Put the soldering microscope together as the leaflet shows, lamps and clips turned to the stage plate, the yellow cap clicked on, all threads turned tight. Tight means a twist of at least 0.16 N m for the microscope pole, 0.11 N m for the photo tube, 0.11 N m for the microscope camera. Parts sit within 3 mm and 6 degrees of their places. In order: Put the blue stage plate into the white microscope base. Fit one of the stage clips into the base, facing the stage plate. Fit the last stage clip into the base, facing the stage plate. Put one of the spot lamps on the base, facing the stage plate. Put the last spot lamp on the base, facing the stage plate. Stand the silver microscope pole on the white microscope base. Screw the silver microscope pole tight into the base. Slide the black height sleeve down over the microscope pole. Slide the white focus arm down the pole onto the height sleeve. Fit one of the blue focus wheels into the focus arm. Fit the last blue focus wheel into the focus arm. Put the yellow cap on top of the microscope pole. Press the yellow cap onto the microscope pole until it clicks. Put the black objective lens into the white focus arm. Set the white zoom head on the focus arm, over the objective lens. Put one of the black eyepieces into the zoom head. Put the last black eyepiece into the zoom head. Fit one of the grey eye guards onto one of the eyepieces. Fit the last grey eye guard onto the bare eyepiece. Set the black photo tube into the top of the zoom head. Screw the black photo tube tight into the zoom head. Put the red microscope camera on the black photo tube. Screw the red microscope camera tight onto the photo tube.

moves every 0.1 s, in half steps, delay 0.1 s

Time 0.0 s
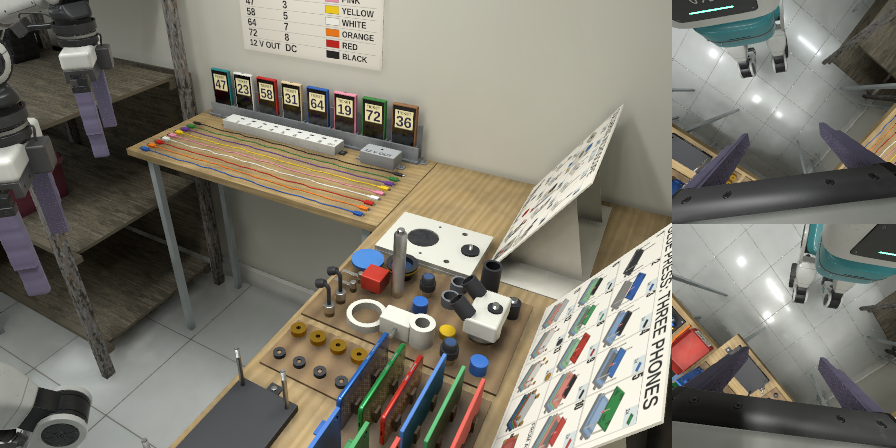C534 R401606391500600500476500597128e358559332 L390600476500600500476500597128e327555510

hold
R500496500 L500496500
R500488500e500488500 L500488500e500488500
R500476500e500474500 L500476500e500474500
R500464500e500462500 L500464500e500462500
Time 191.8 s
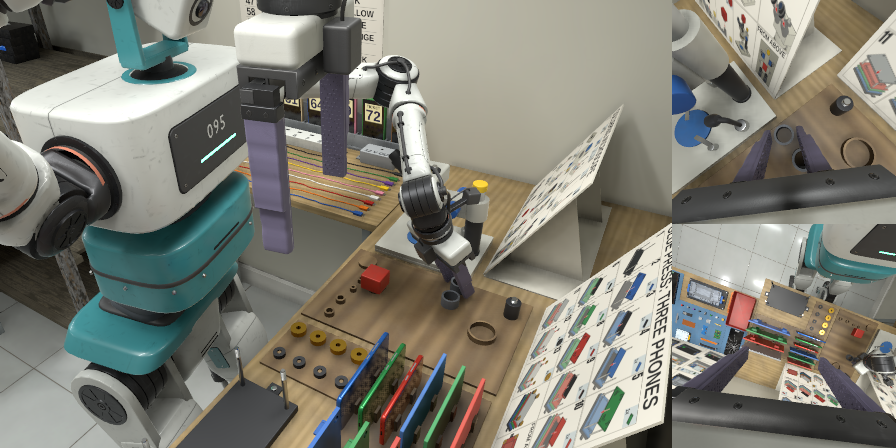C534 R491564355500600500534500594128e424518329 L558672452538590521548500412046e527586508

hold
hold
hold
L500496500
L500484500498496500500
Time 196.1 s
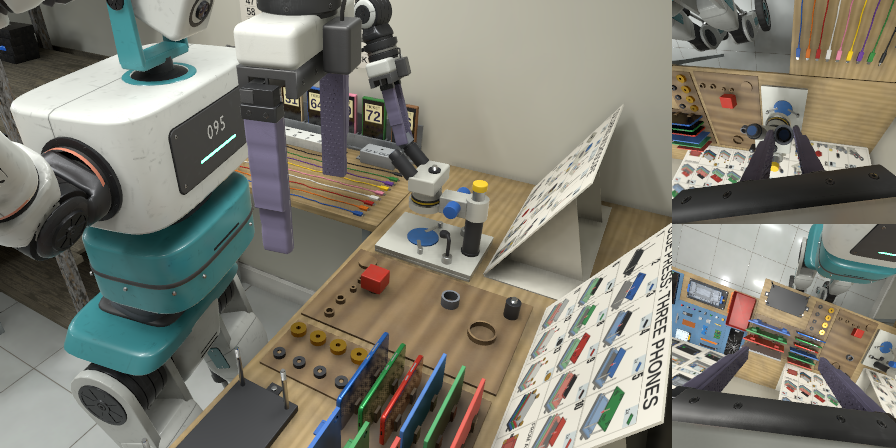C534 R491564355500600500534500594128e424518329 L535619508526592472535518592034e460582568

L504504498
hold
hold
L500500498500500500512
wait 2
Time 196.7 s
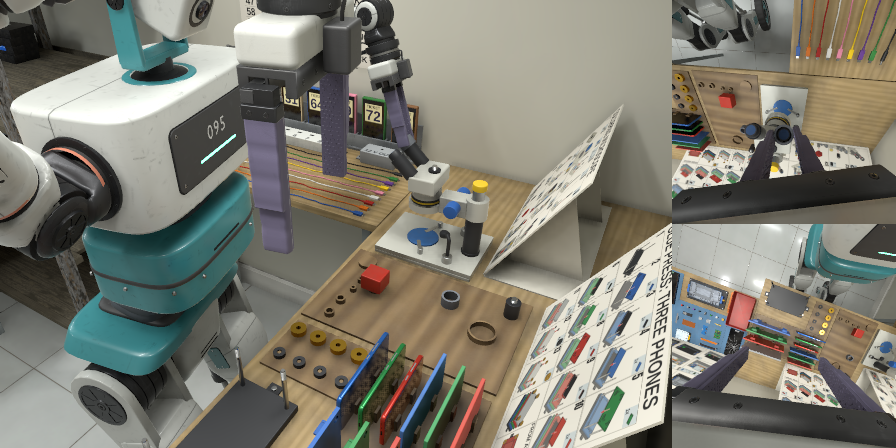C534 R491564355500600500534500594128e424518329 L535620507526592472535518592034e460582568

hold
hold
L498490504
L492476508
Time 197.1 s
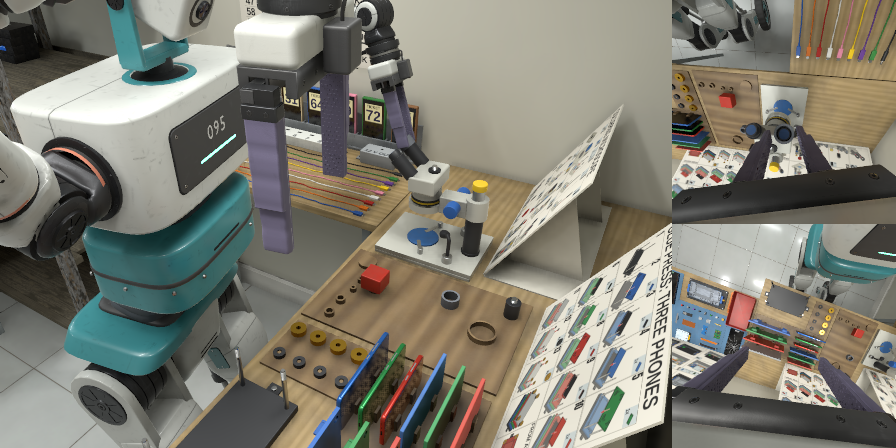C534 R491564355500600500534500594128e424518329 L535619507526592472535518592046e460581568

L490460508
L488450506500498504500
L496456484502498508500
L509468450504496514500
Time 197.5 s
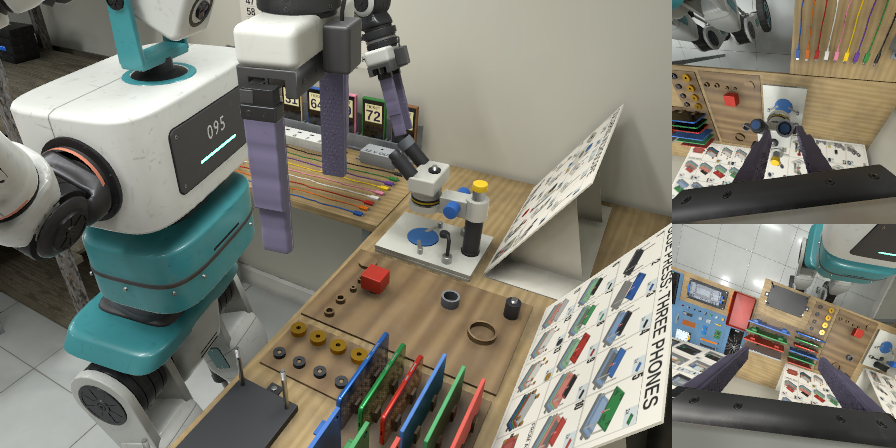C534 R491564355500600500534500594128e424518329 L533610508525593473533518592046e464580567

L521488420506494520500
L529508398506494524500
L531528390508492528500
L531542390508492530500e625470421
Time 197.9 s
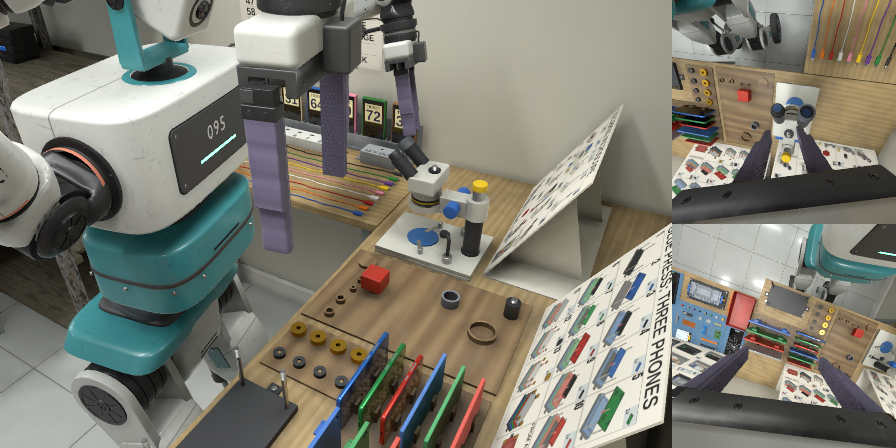C534 R491564355500600500534500594128e424518329 L538609490511597478527519595046e492573557

L531552394510492530500
L529560398510490528500
L527572402512490528500
L527576408512490528500
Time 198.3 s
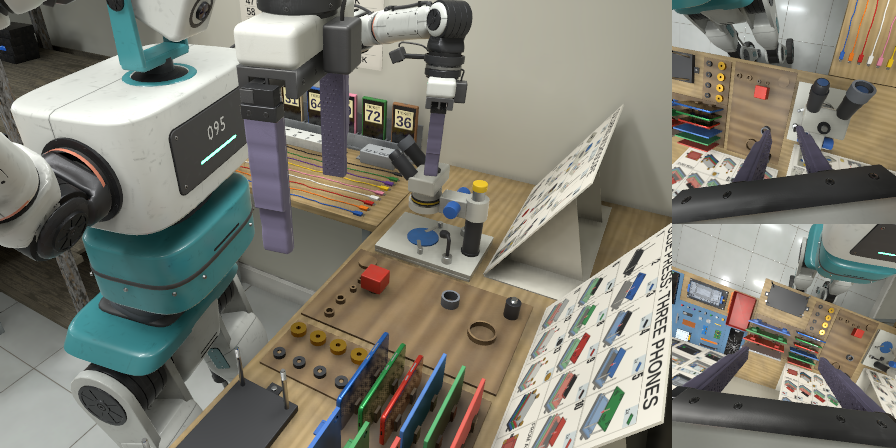C534 R491564355500600500534500594128e424518329 L544621467489598487516515598046e515571535

L525582414512490528500
L523590420512492526500
L521596430512492524500
L519598440512492522500
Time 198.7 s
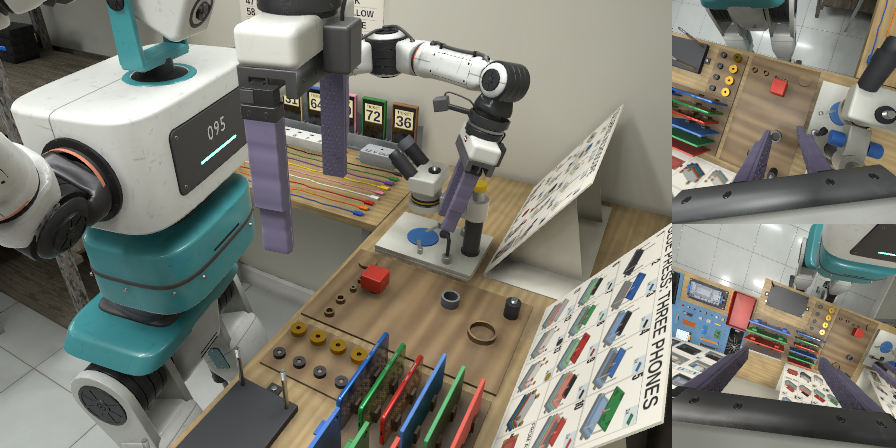C534 R491564355500600500534500594128e424518329 L549639449468595496507507600046e527578510

L514592458510494516500
L508582476506496510500e507538432
L506564490504498506500e500524458
L504544498
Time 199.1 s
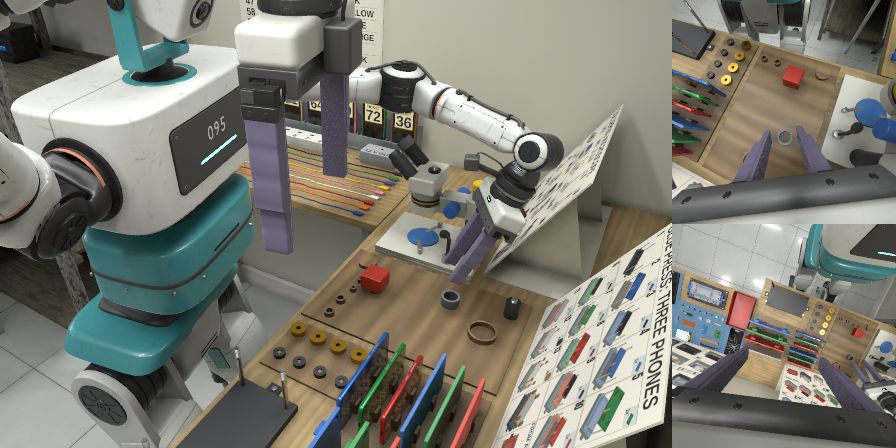C534 R491564355500600500534500594128e424518329 L551658441456590501502500600046e529586493

L502524500
hold
hold
L502500500
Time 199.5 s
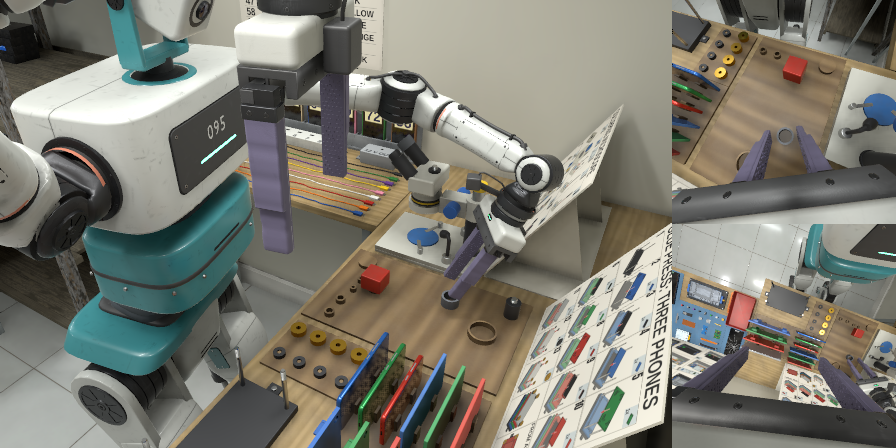C534 R491564355500600500534500594128e424518329 L551663440456590501502500600046e529588492

hold
hold
L500502500
L500510502
L500520502
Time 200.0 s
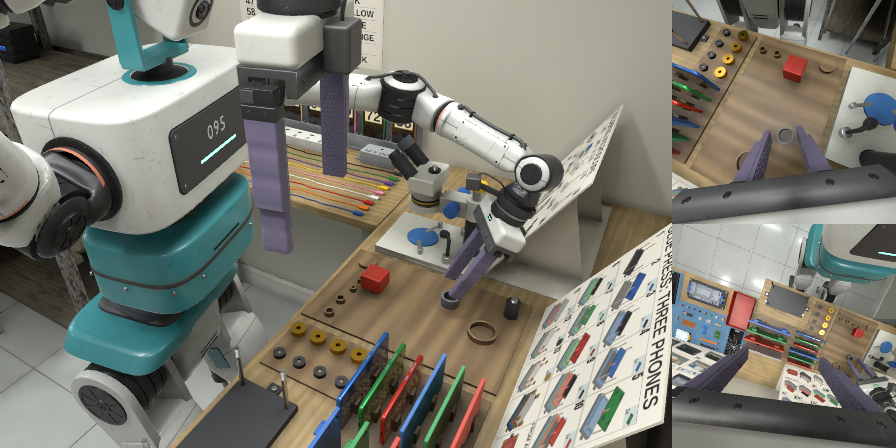C534 R491564355500600500534500594128e424518329 L551663441457590501502500600046e529588492

L500530500
L498536500
L500532500
L500522500
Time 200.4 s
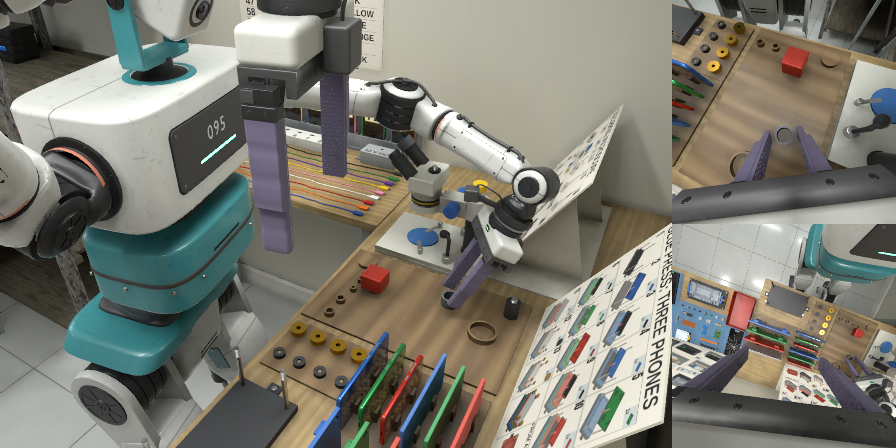C534 R491564355500600500534500594128e424518329 L551670441456590501502500600046e528592491

L500512500
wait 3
L500498500500500500476
hold
L500500500
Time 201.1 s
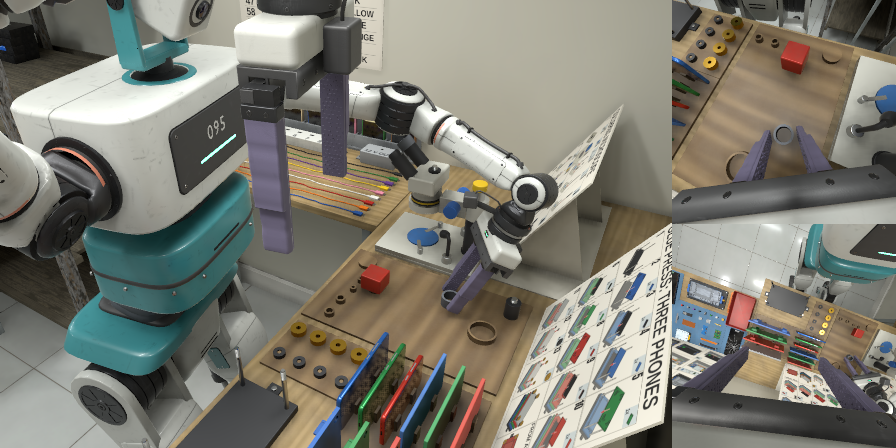C534 R491564355500600500534500594128e424518329 L551672441457590501502500600046e528593490

hold
hold
hold
L500492500
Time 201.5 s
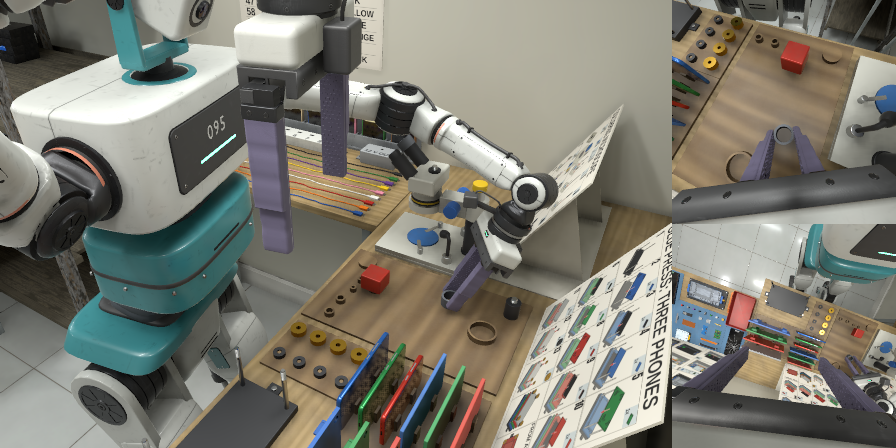C534 R491564355500600500534500594128e424518329 L551672441457590501502500600034e528593490

L500476500498498498500
L496454506496496496500
L492432514492494492500
L486414524490490488500e493454594
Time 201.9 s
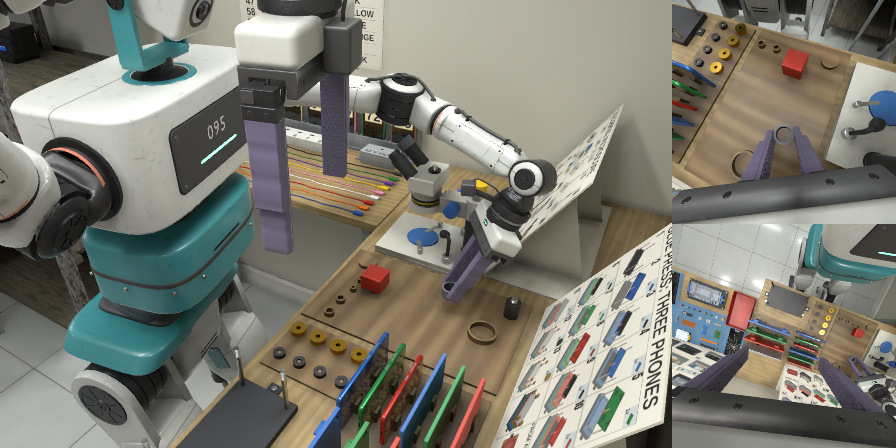C534 R491564355500600500534500594128e424518329 L550662442460592497500503600034e528588499

L480400532486486484500e481448612
L472396540484486484500e465450622
L471396548482484482500
L469398552480484482500
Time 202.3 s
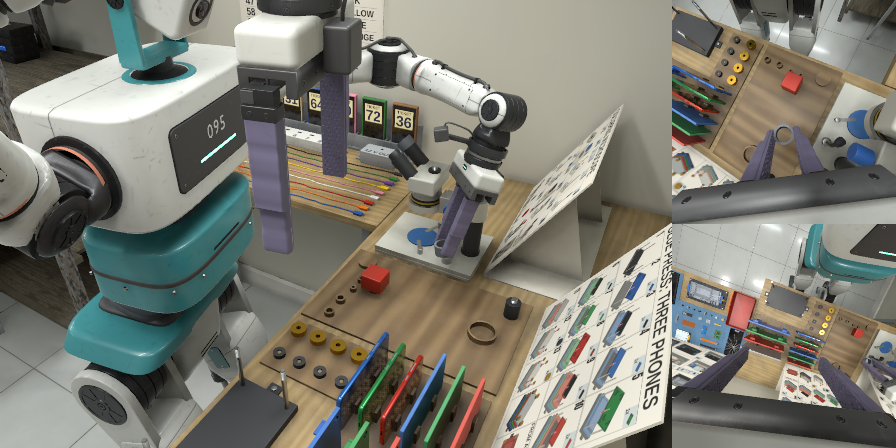C534 R491564355500600500534500594128e424518329 L545640451475595483490515598034e521578525

L467400556480484480500
L463406560480484480500
L461410566478482480500
L459418574478482482500
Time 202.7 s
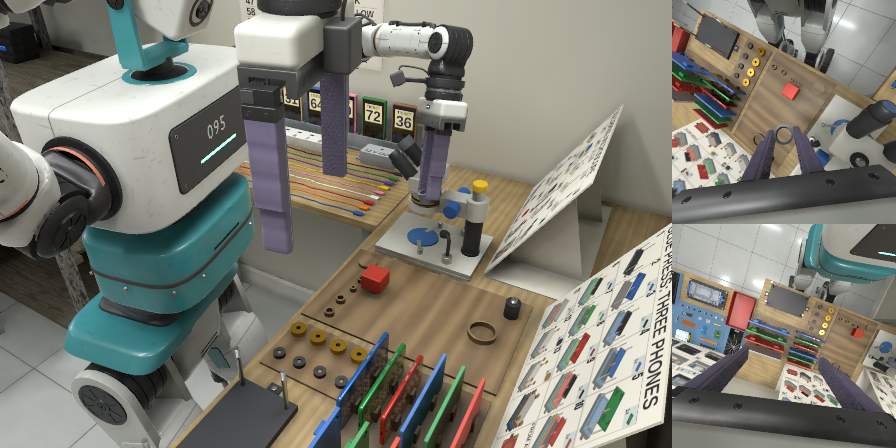C534 R491564355500600500534500594128e424518329 L538620464494594465481533592034e503574549

L455426579478484482500
L451440587478484482500
L449458595480486482500
L451482593480486484500e334542538
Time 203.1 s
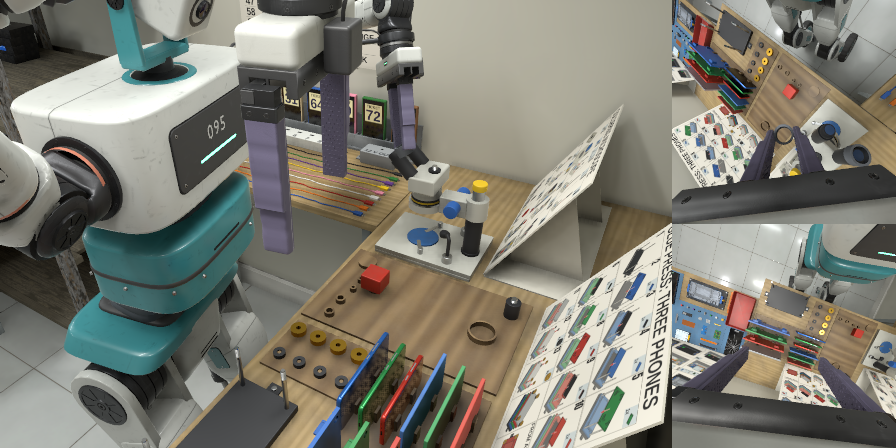C534 R491564355500600500534500594128e424518329 L527607482513586451476551583034e471577566

L457508587482488488500
L475530566486492490500
L494544538490494492500
L510544514
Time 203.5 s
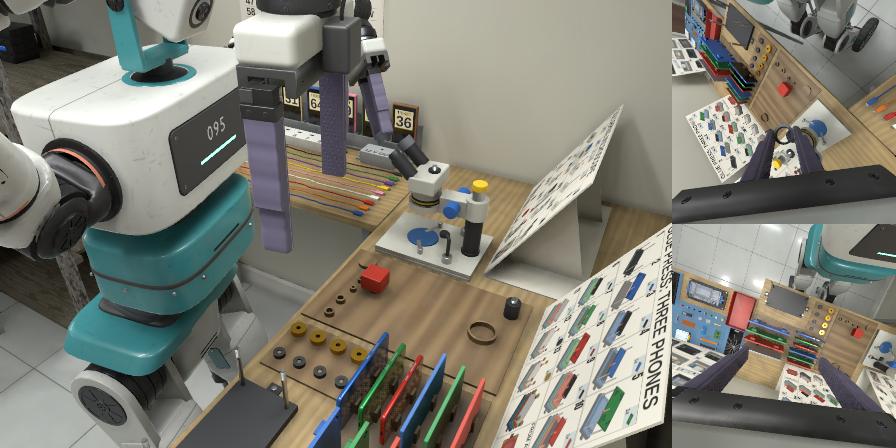C534 R491564355500600500534500594128e424518329 L521612496523578442476562574034e443585567

L516532500500498498500
L514518496
hold
hold
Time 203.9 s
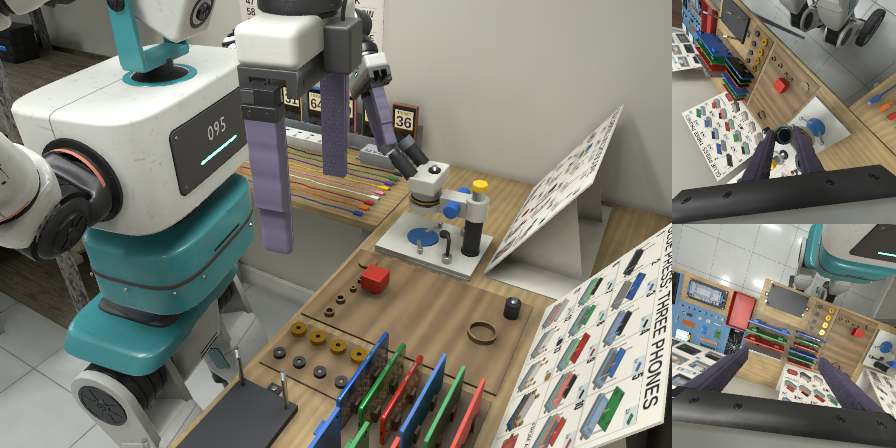C534 R491564355500600500534500594128e424518329 L524616496524578442476562574034e443585567

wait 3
L504502500
L506504498
L508504496
L506504498
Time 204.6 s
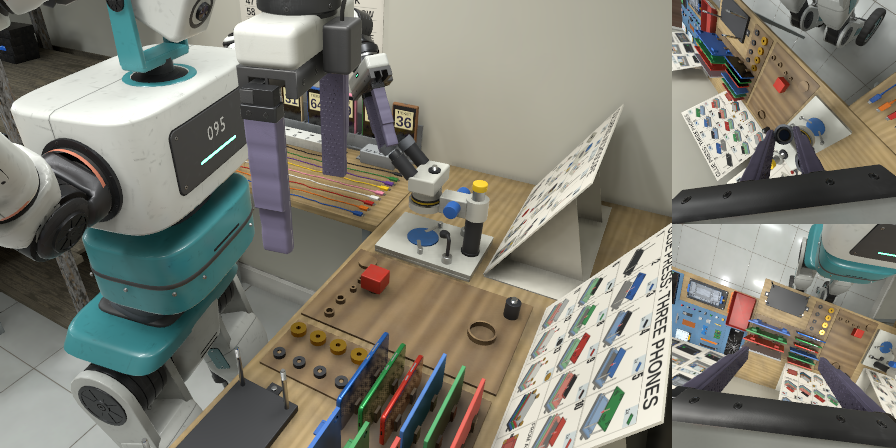C534 R491564355500600500534500594128e424518329 L525617496525578442475563574034e444584568

L504504498
L502504498
L504504498
L504504498
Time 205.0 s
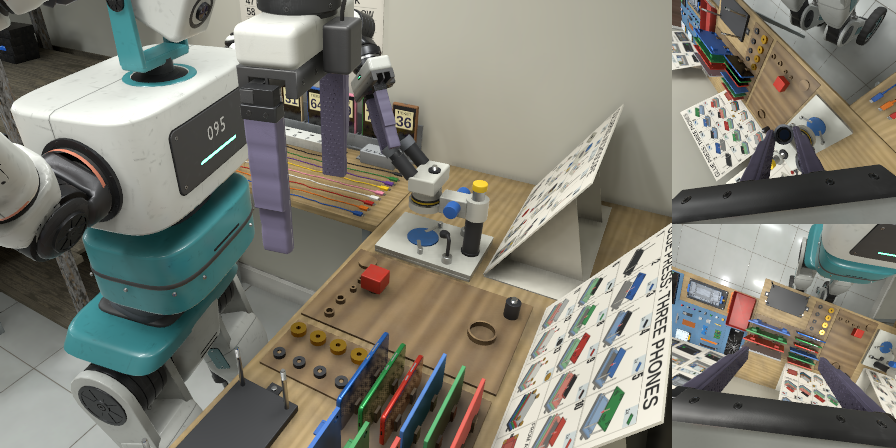C534 R491564355500600500534500594128e424518329 L526618495525578442475563574034e445584568

L504504496
L506506496
L508508496
L506508496
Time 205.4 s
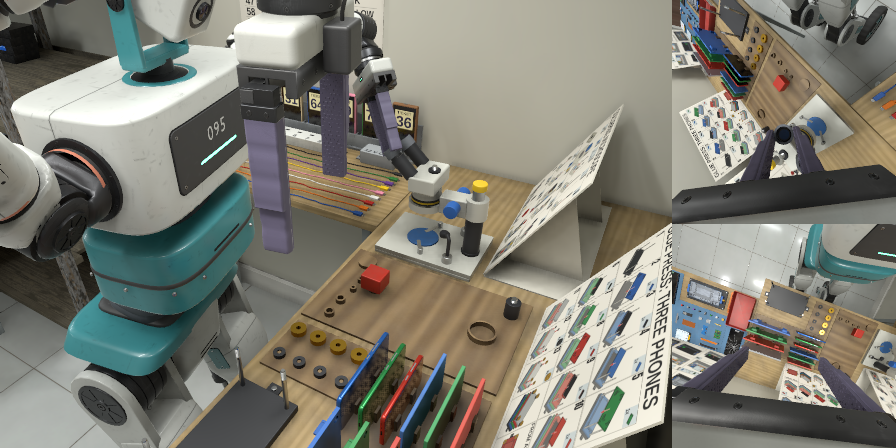C534 R491564355500600500534500594128e424518329 L527619494525578442475562574034e446584568

hold
L500500500
hold
hold
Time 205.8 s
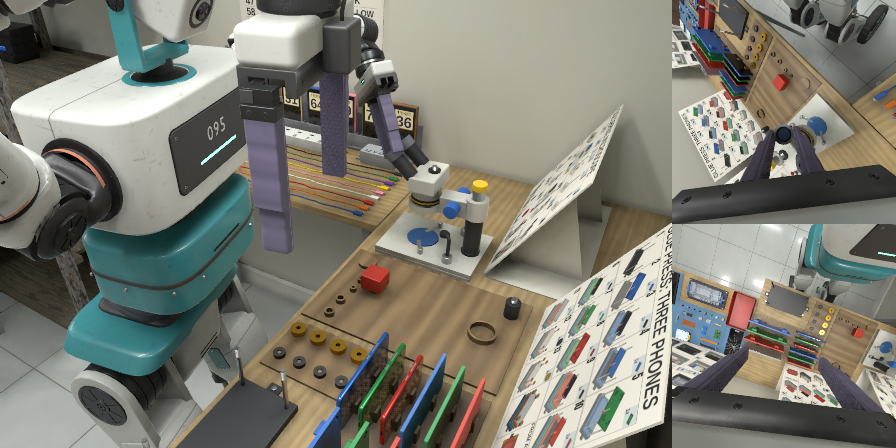C534 R491564355500600500534500594128e424518329 L527619494525578442475562574034e446584568

hold
hold
hold
L500500500500500500512
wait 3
L500498502
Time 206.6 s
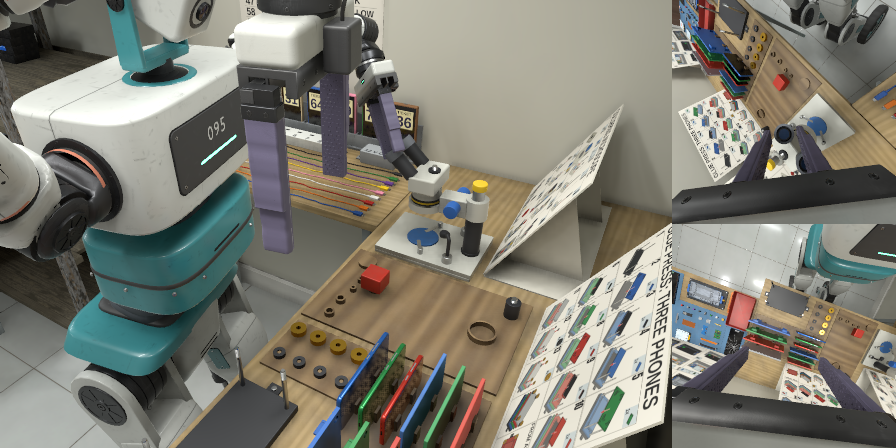C534 R491564355500600500534500594128e424518329 L527619494525578442475562574046e446584568

L496488508
L492476518
L492460522500498502500
L498450520504498504500
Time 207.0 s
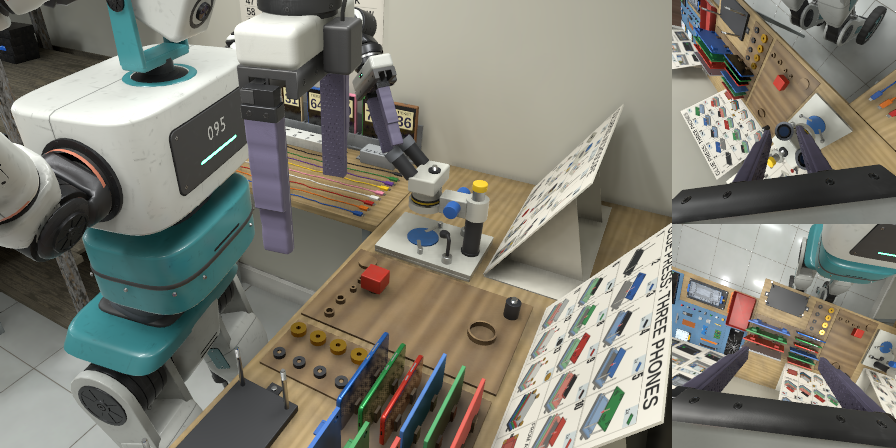C534 R491564355500600500534500594128e424518329 L526614498525578443475562574046e445584568

L516452496508500506500
L538464466510498506500
L557482435512498508500
L569498417514496510500
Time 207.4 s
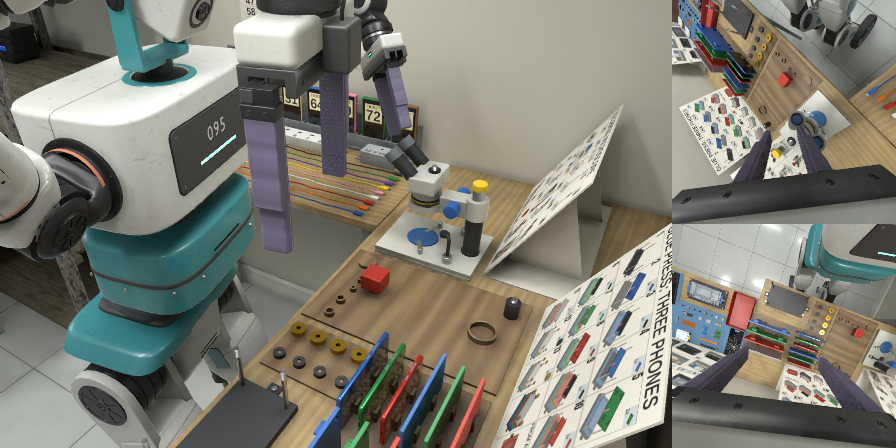C534 R491564355500600500534500594128e424518329 L533606491521583449471555578046e463579567

L573514407518496510500
L573526407520494510500
L573538409520494510500e637484422
L571546411520494510500e623484411
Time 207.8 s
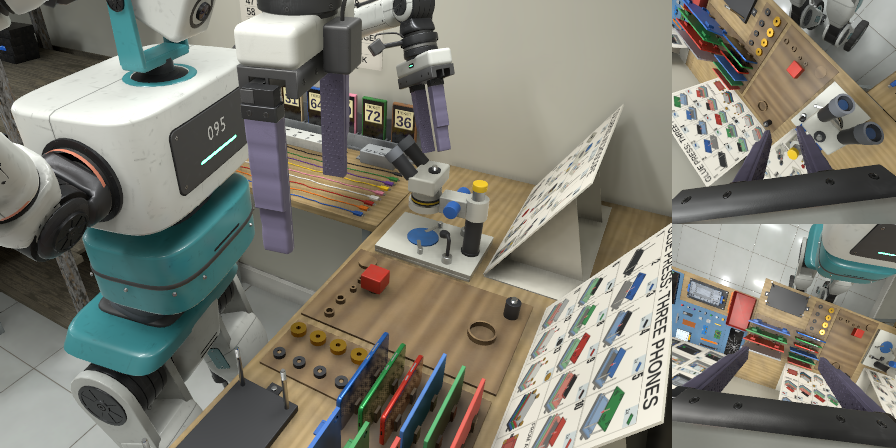C534 R491564355500600500534500594128e424518329 L549611471515591462464541584046e497575554

L569550413520494508500
L565558415520494508500
L563566419520494508500
L563572423522494508500
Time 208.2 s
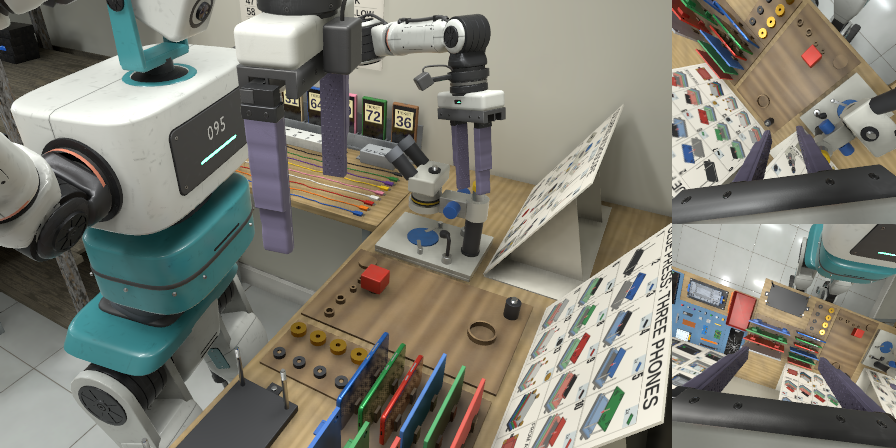C534 R491564355500600500534500594128e424518329 L563623453509597477458524587046e518574530

L559578427520494508500
L557582431520494508500e543510375
L551588439518496506500
L543590449516496504500
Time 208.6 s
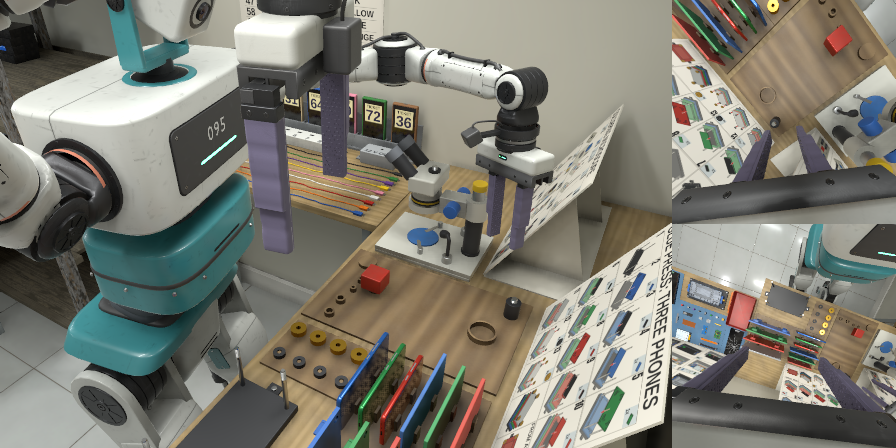C534 R491564355500600500534500594128e424518329 L575641437502600493453507588046e528577502

L532586468512496502500
L520574484508498502500
L510556496
L506538500502500498500
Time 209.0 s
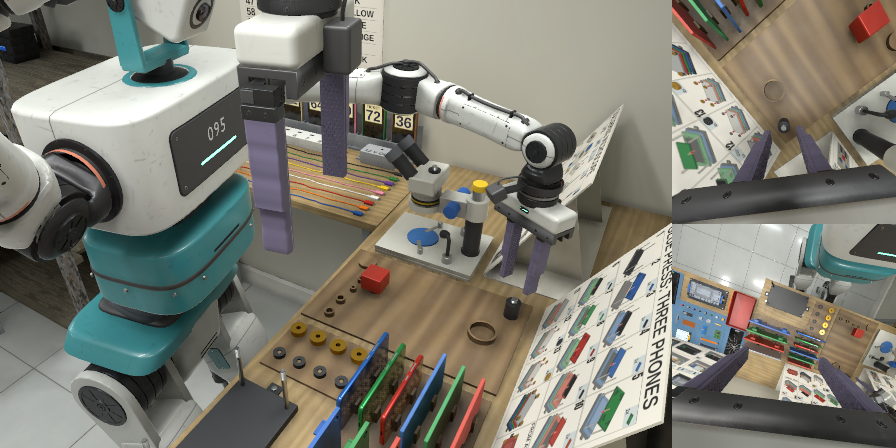C534 R491564355500600500534500594128e424518329 L579657432499600500452500588046e529584488

L504518502
hold
hold
L500500500
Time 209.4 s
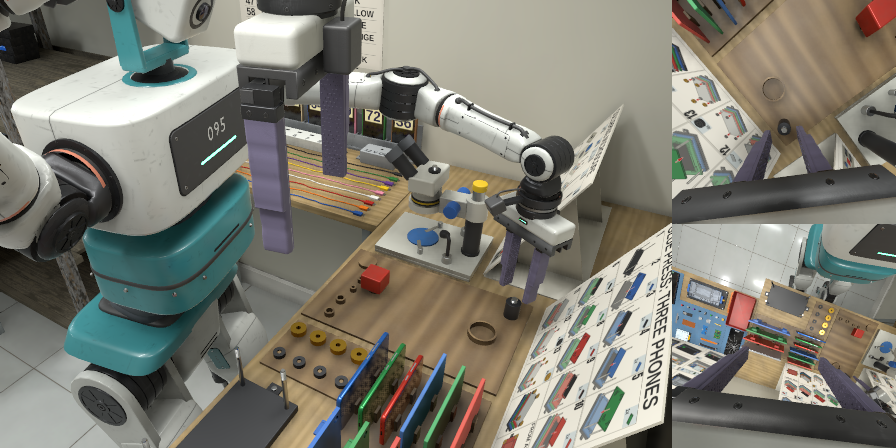C534 R491564355500600500534500594128e424518329 L579659432500600500452500588046e529585488

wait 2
L500512500500500500494
L500526500
L498538500
L498542500
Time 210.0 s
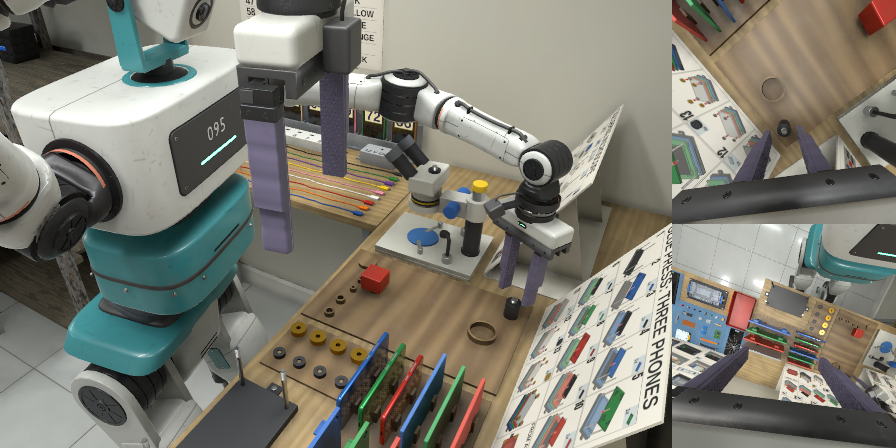C534 R491564355500600500534500594128e424518329 L579663432500600500452500588041e529587487

L500538500
L502526500
L500514500
hold
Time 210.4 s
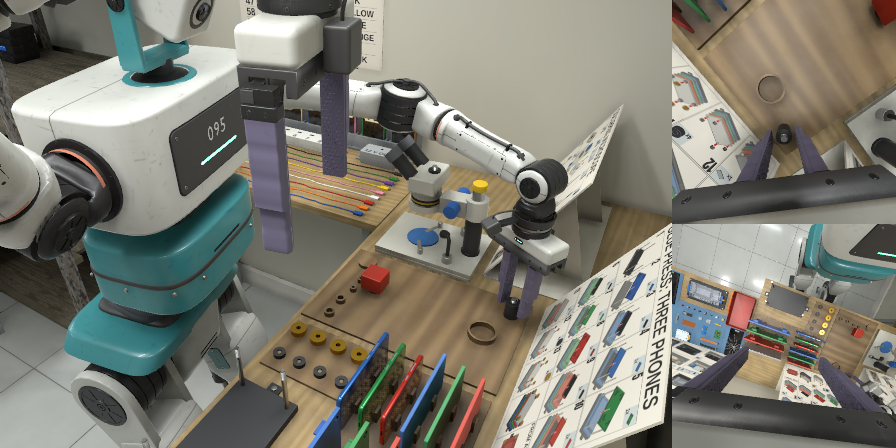C534 R491564355500600500534500594128e424518329 L579670432500600500451500587040e528591486

hold
hold
L500498500500500500475
hold
hold
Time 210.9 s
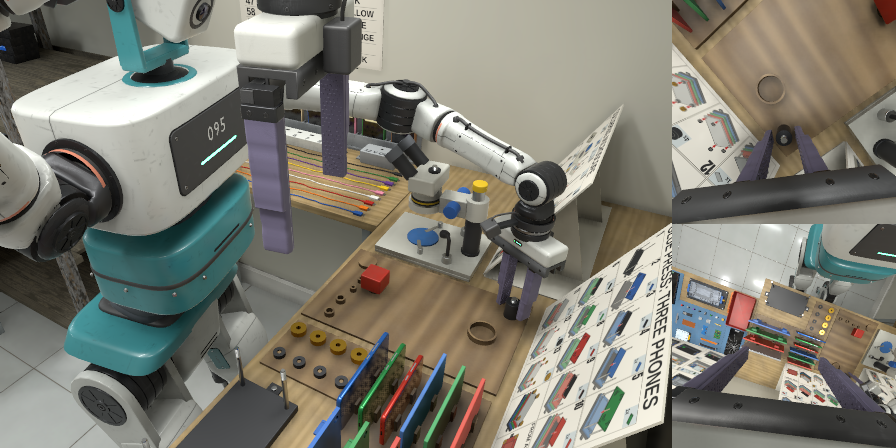C534 R491564355500600500534500594128e424518329 L579670432500600500452500588040e528591486

hold
hold
hold
L500498500
L500486500500498500500
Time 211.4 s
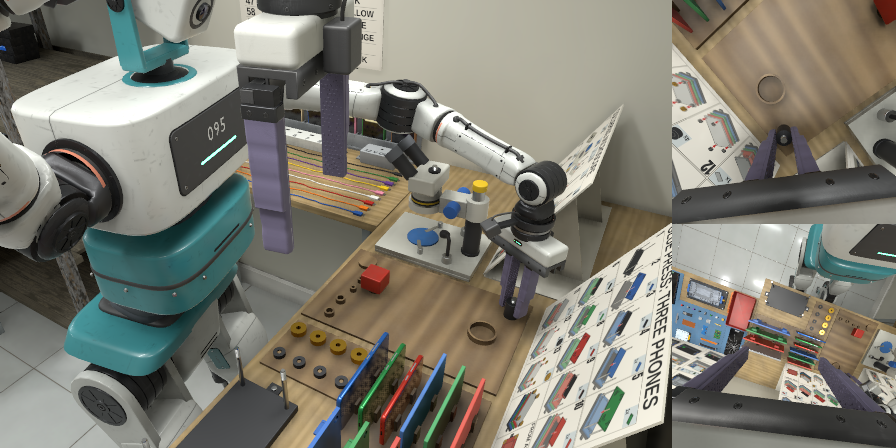C534 R491564355500600500534500594128e424518329 L579670432500600500452500588027e528591486

L498468504500496500500e504476510
L490446518500488500500
L482430534500478500500
L473420552500470500500
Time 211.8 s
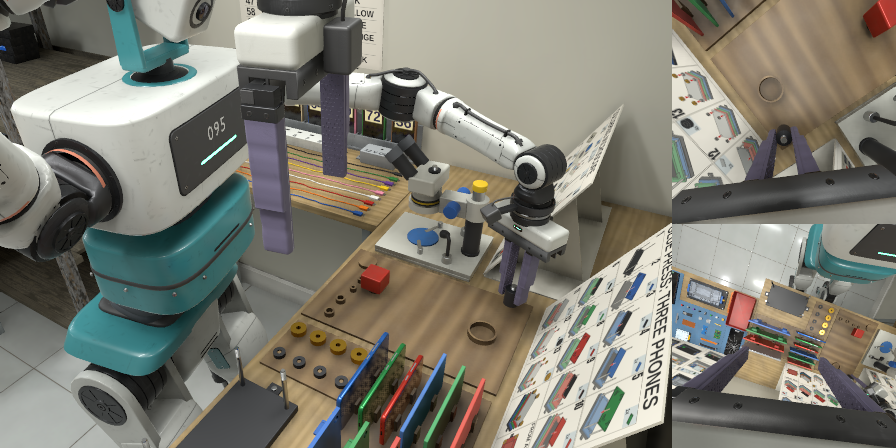C534 R491564355500600500534500594128e424518329 L577659436501600500444501583027e529584494

L463414568500464502500
L459414576498458502500
L457418581500456502500e475460592
L455422583500454500500
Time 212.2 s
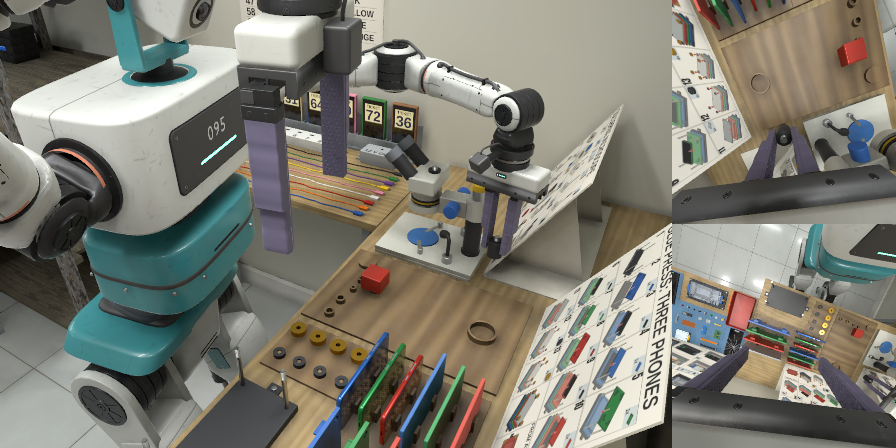C534 R491564355500600500534500594128e424518329 L569641451502600499422502562027e526576514

L453422585500454500500
L453424585500454502500
L453428587500454502500
L453432587500456502500
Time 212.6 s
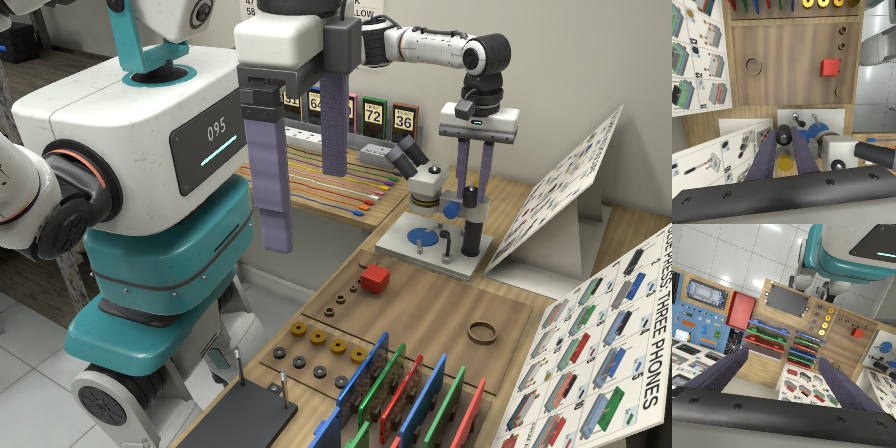C534 R491564355500600500534500594128e424518329 L559625470503600499405503532027e517571532

L455438587500460502500
L459452576498468502500
L465468566500474500500
L475492550500480500500
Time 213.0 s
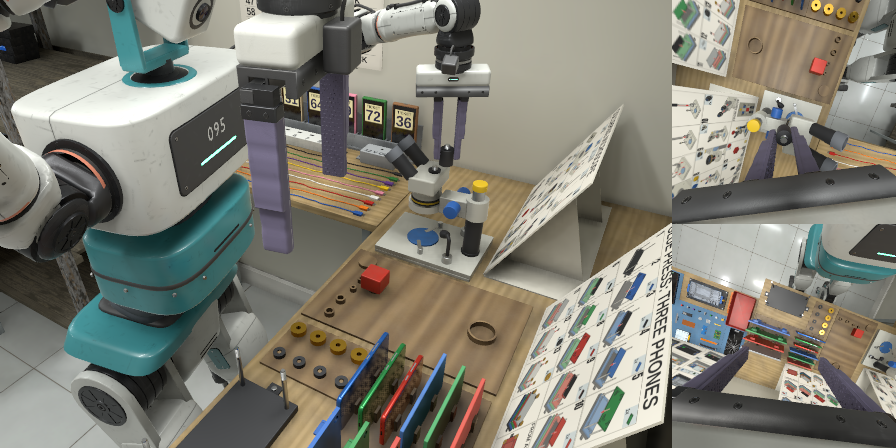C534 R491564355500600500534500594128e424518329 L550614486504600499400504508027e506570545

L482512532500486502500
L492524516
L498524504
L500516500
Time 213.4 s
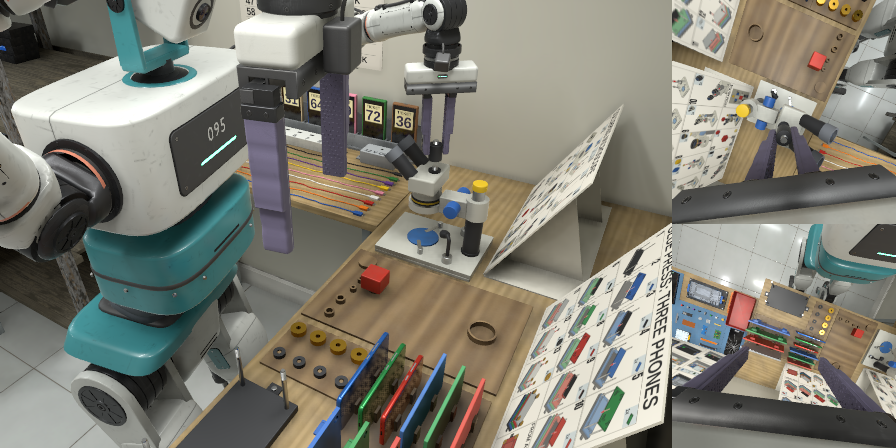C534 R491564355500600500534500594128e424518329 L548618491503600499400503501027e502572549

hold
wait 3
L502502500
L502506500
L502508500
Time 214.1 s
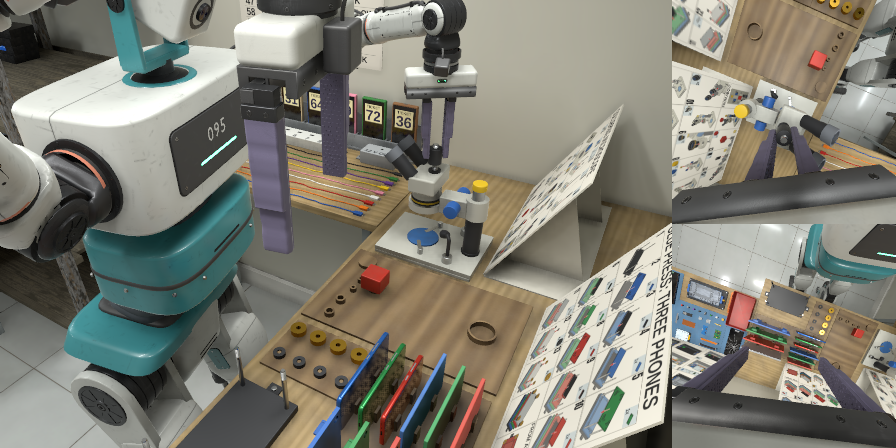C534 R491564355500600500534500594128e424518329 L548619491503600499400503502027e502572549

L500506500
L500506500
L500506500
L500504500
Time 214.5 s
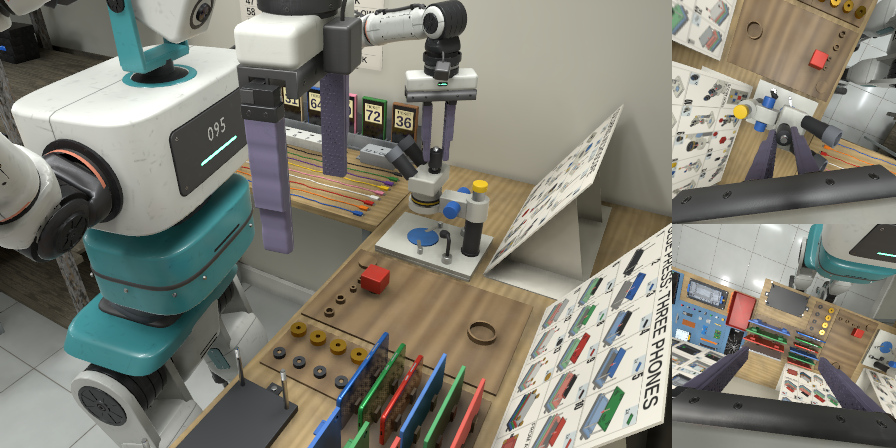C534 R491564355500600500534500594128e424518329 L548621491503600499400503502027e502573549

L500504500
L500504500
hold
hold
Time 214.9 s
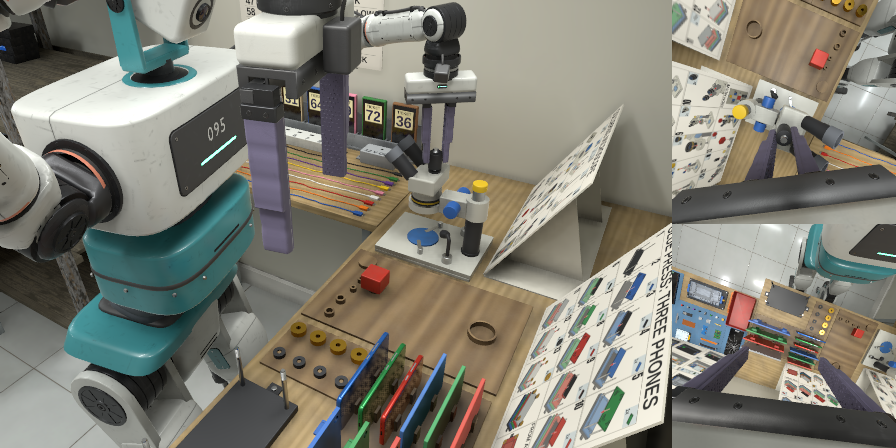C534 R491564355500600500534500594128e424518329 L548621491503600499400503502027e502573549

R514510510502500498460e514508492 L500502500502546500500e498494502
R528522524506498496460e526516488 L500502500502592498500
R544538537510496494460 L502502500504610500500
R555548551512496494500 L502502500504612500500
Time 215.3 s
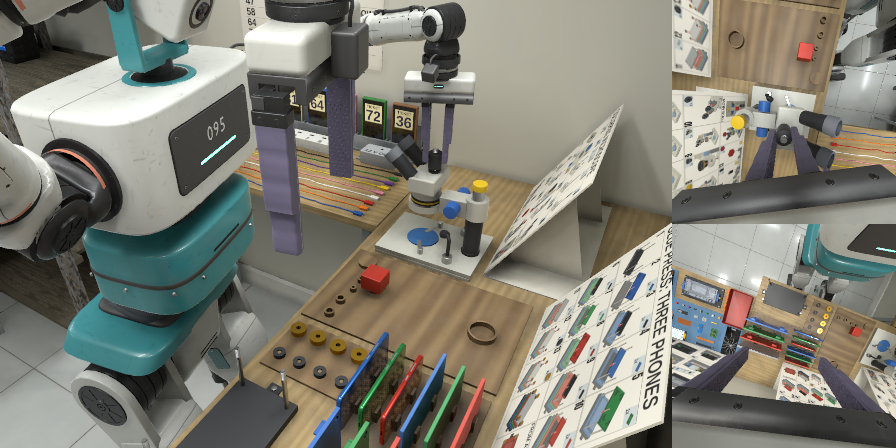C534 R495567358502600503533497594128e429521328 L548621491503600499410503544027e502573549

R565558567516496492460 L500502500502612500500
R571566579520496490460e548516503 L500502500504612500500
R569570585524496490460e550518503 L500502500504612500500
R565570591524496490500e552524503 L500502500504612500500
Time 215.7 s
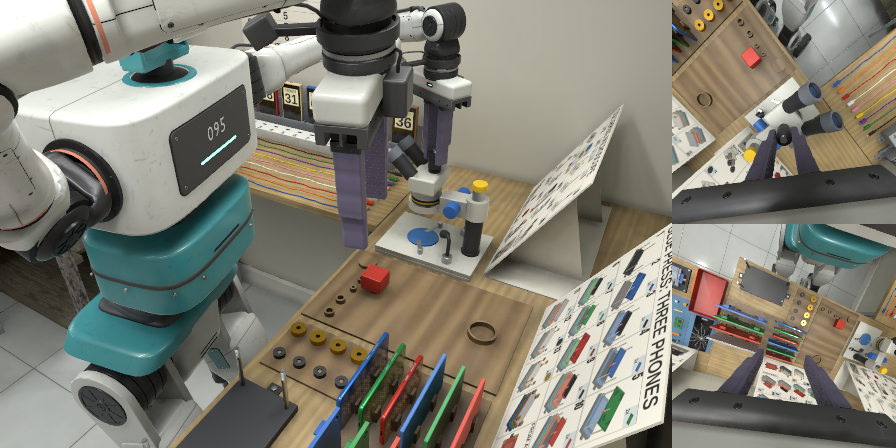C534 R510581373507599515529483594053e440524329 L548621491503600499473502596027e502573550

R561570597526498490500e552530503 L500502500504612500500
R555568601528500490500e550534503 L500502500504612500500
R547566603530502492500e550536503 L500502500504612500500
R541564608532502494500e550540505 L500502500504612500500
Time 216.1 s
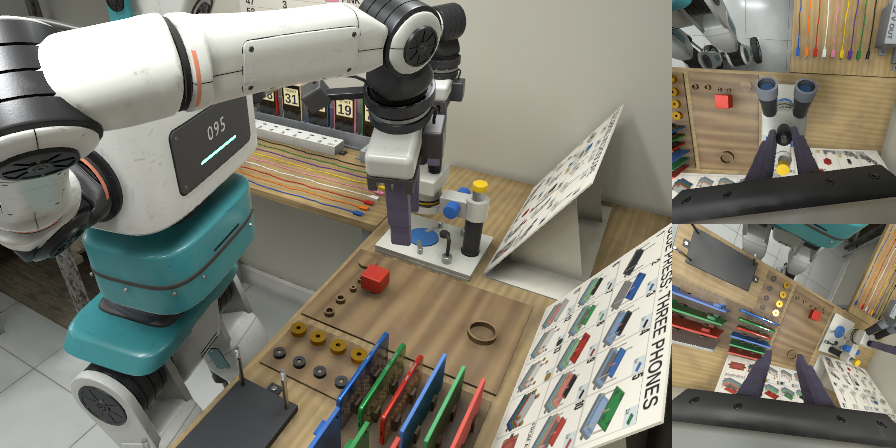C534 R522596394513593534527464589044e452531330 L548621491503600499553499585027e502573549

R535562614534504494500e552544507 L500502500504612500500
R531560616536506494500e550548507 L500502500504612500500
R525556618538508496500e550550511 L500502500504612500500
R519552620540510498500e550556515 L500502500504610500500
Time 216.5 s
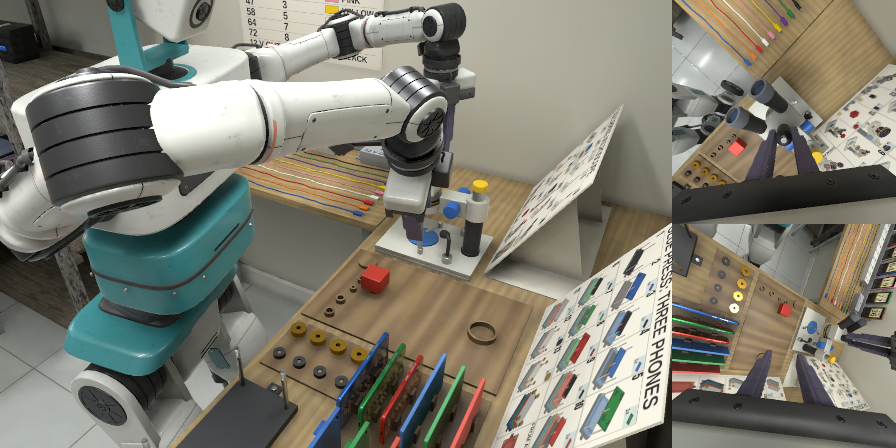C534 R529609419518581555528442577044e463541333 L548622491503600499599497517027e502574549

R515546624542514498500 L500502500504610500500
R509540626546518499500 L502502500504612500500e500496500
R501534626548522503500 L502502500504612498500
R497530624552526507500 L500502500504612498500
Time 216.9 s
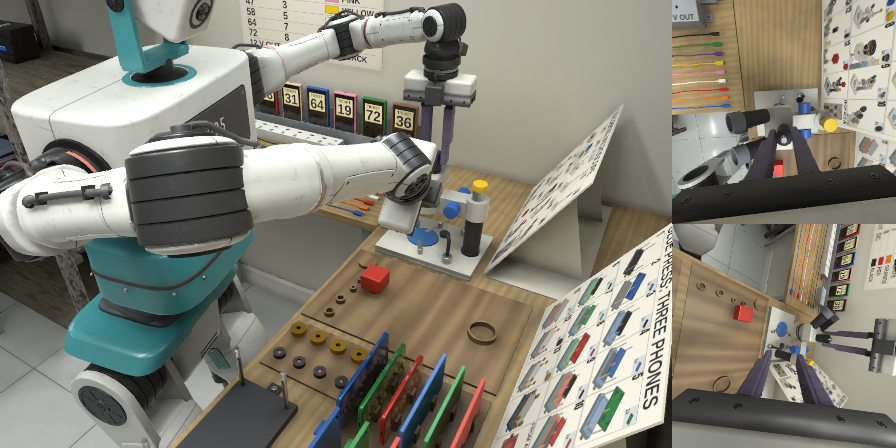C534 R532619445525560576535422551044e474555338 L548622491503600499579497439027e502573549

R493522618554532509500 L502502500504612500500
R489516604554536513500e541580552 L502502500504612500500
R487510586552540517500 L500502500504612498500
R487508566548542519500 L500502500504612498500
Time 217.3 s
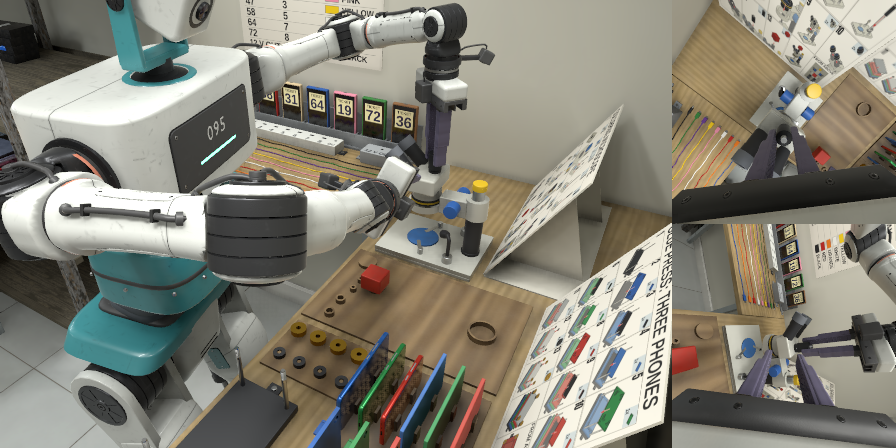C534 R530624470541531586550414508044e483571349 L548622491503600499507499400027e503574549

R487508544540538520500 L502502500504612500500e498498502
R486508526532532518500 L502502500504604500500
R492506512522524512500 L502502500502566498500
R494504506514516508500
